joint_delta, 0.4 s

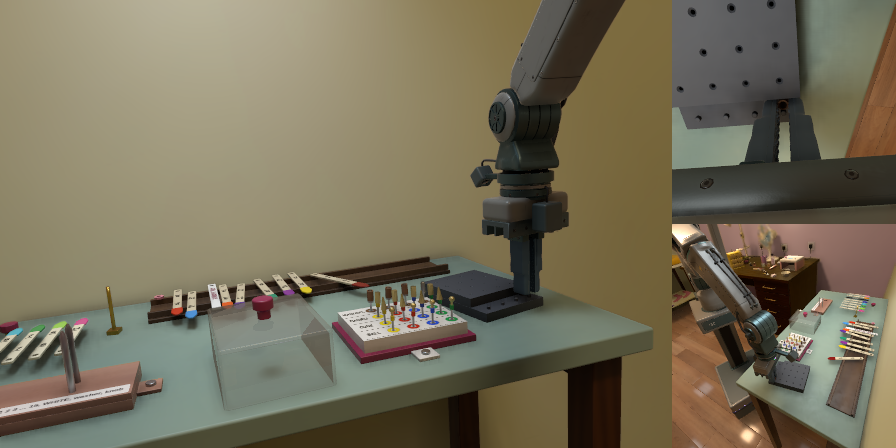R joints 10 51 20 87 -21 46 -18, 639 32 30, 0 0 -100, 59 -81 0, 8. Torso joints 561. Camera -25 176 232, 97 16 -16, 15 -99 -8

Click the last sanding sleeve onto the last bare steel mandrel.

R502473507501510525498499
